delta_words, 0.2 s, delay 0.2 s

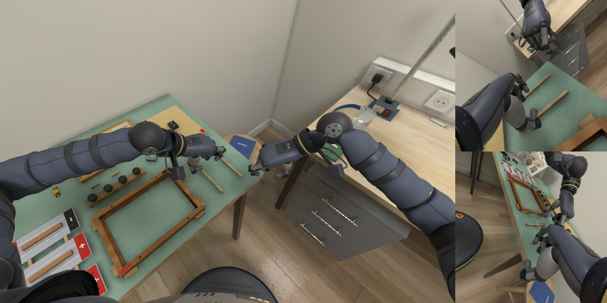R 114 488 292, -12 99 0, -99 -12 -3, 26, tips 19 19 106, 16 76 108, 6 44 75, -10 40 66, -21 39 59. L -57 488 331, 10 99 6, -84 11 -53, 25, tips 17 -19 106, 16 -75 107, 6 -43 74, -10 -40 66, -21 -39 60. Base. Camera 540, 0 79 62, 100 0 0

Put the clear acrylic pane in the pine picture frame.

R left 4 up 42 near 1 tipaway 0 close 15t499502497m500500500r500500500l500500500 L right 5 up 43 near 2 tipaway 0 close 2t504499498i500500500m500500500r500500500l499500500 B500500500
